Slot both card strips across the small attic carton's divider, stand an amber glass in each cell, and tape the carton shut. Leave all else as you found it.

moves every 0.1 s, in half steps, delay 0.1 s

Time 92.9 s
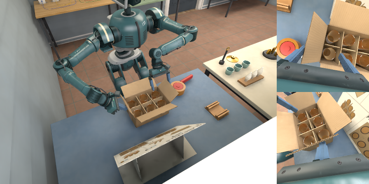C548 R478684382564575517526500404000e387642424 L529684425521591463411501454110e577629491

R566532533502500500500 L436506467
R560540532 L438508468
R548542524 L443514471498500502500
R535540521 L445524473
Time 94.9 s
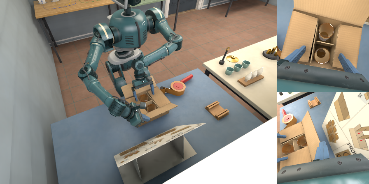C548 R508681359564574519527501404000e428644409 L504696412520590462411501454110e553637477

R506564499
R497546507
R490512519
R482480530
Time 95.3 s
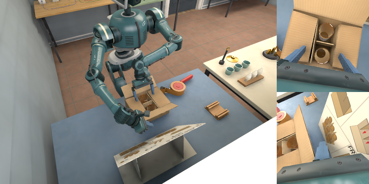C548 R511692358564574518527500404000e433648410 L504696412520590462411501454110e553637477

R475462544502500502500
R471458553507500503500
R468464562511500506500
R465470567514500507500
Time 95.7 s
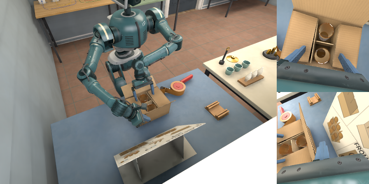C548 R507686366564575519526502404000e420647410 L504696412520590462411500454110e553637477

R464488569518500508500
R463508567523500509500
R468530560525498511500
R474546551525498513500e489506504 L500500500
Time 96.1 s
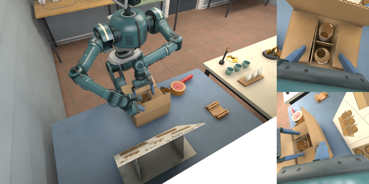C548 R500683380560575528525515404000e409646413 L504696412520590462411500454110e553637477

R481550537523498513500 L499484504
R489548525519498510500 L494464511500498500475
R493536514 L489442527
R495520507505498503500 L484428540
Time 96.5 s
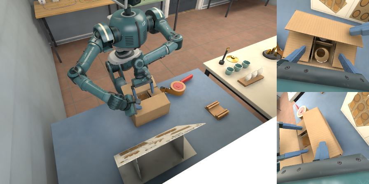C548 R496691387554575539524531408000e408648414 L503692413520591462411500454107e553635477

L476440560e511460506
R499510504 L468462579500500500500
L464476590
L463484592
